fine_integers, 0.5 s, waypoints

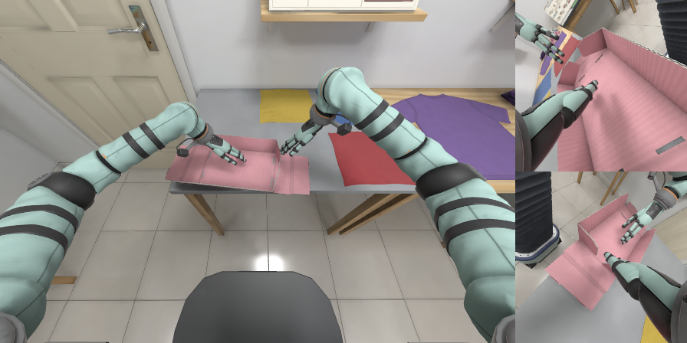R 528 -164 864, -6 -42 -90, 14 89 -43, 25, tips 47 87 63, 23 121 81, 4 129 85. L 550 129 788, 8 17 -98, -5 98 17, 19, tips 47 -87 62, 23 -120 81, 9 -116 97. Base. Head 0 45. Camera 183 0 1280, 54 0 -84, 0 -100 0
52803,-16364,86366,-2350,-30287,6804,2522,4695,8716,6261,2263,12082,8113,361,12914,8529,54985,12931,78799,-618,30421,2586,1860,4700,-8692,6205,2290,-12020,8131,900,-11604,9659,0,0,0,15,7868

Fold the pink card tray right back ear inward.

52318,-10289,85728,-2359,-31076,5271,2598,4706,8740,6278,2274,12074,8041,361,12871,8595,53751,19608,82727,-118,30661,4086,2468,4691,-8676,6275,2304,-11990,8205,394,-12838,8521,-89,-2,-1,19,7867
